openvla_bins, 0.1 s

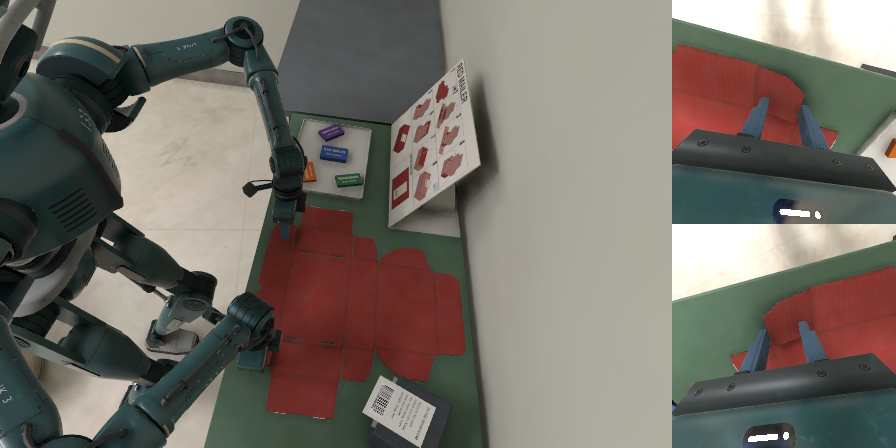R -153 262 840, -8 55 83, 11 -82 56, 41. L -122 9 1034, -9 67 74, 10 -73 68, 42. Base. Camera 867, 8 -60 -79

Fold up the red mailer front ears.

120 126 128 128 128 128 92 120 126 127 128 128 128 93 128 128 128
